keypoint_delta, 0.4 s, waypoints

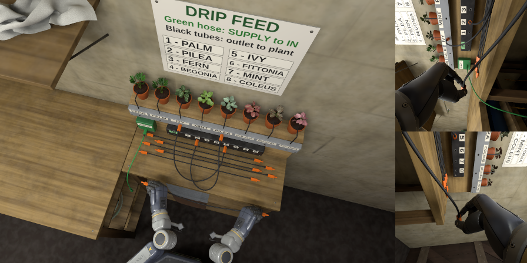R 258 1143 103, 84 52 17, 5 -38 92, 1, tips 16 36 124, 16 58 125, 7 45 63, -10 43 56, -22 42 51. L -191 1130 216, -65 52 55, -40 39 -83, 1, tips 15 -35 124, 16 -57 126, 7 -45 63, -10 -43 56, -22 -42 50. Base. Camera 1985, 1 93 38, 100 -1 0

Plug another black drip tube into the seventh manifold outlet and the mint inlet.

R491444457481505557468514549t503517494i503484494r500500500l500500500 L503419453547506542554514528t503483494i503516494m500500500r500500500l500500500 B500500500
